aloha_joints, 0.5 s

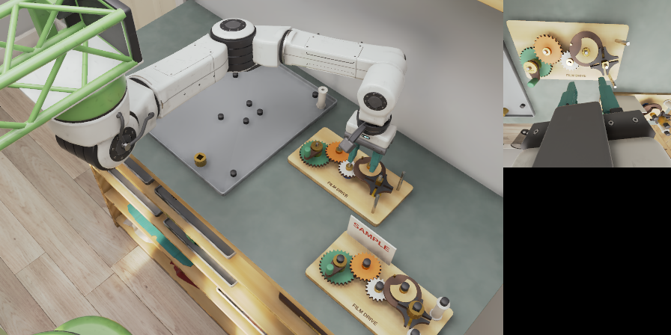R joints -12 81 83 83 -80 -95 -82, 783 -280 952, 1 0 -100, 21 -98 0, 42. Torso joints 407. Base. Camera 87 -632 1916, 42 43 -80, 70 -71 -2
[-0.206, 1.407, 1.454, 1.450, -1.388, -1.663, -1.435, 0.45, 0.407, 0.000, 0.000, 0.000]

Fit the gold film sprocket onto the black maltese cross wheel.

[-0.518, 1.361, 1.519, 1.842, -1.383, -1.678, -1.452, 0.45, 0.406, 0.000, 0.000, -0.001]
